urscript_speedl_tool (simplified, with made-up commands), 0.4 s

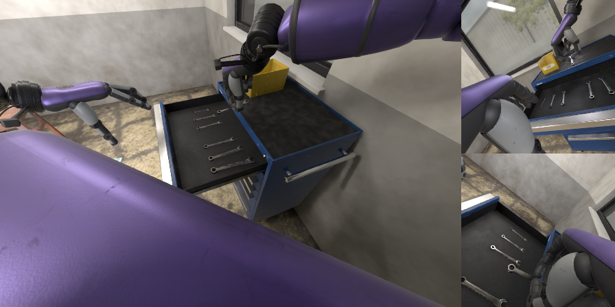R 13 401 614, 0 100 0, -35 0 94, 0, tips 30 67 196, 32 95 198, 12 78 113, -18 74 100, -38 73 91. L -432 414 519, 35 92 19, -59 37 -71, 168, tips 26 19 216, 37 -183 218, 7 -183 219, -22 -184 213, -49 -181 180. Camera 577, 0 77 64, 100 1 0

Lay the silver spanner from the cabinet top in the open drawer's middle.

right: speedl(in_tool([0.164, 0.050, 0.021, 0.01, 0.01, -0.03]), a=5)
right: rq_move(255)
right: set_thumb([0.000, 0.000, 0.000])
right: set_index([0.000, 0.000, 0.000])
right: set_middle([0.000, 0.000, 0.000])
right: set_ring([0.000, 0.000, 0.000])
right: set_little([0.000, 0.000, 0.000])
left: speedl(in_tool([0.021, 0.159, 0.046, 0.23, 0.15, 0.23]), a=5)
left: rq_move(0)
left: set_thumb([0.000, 0.000, 0.000])
left: set_index([0.000, 0.000, 0.000])
left: set_middle([0.000, 0.000, 0.000])
left: set_ring([0.000, 0.000, 0.000])
left: set_little([0.000, 0.000, 0.000])
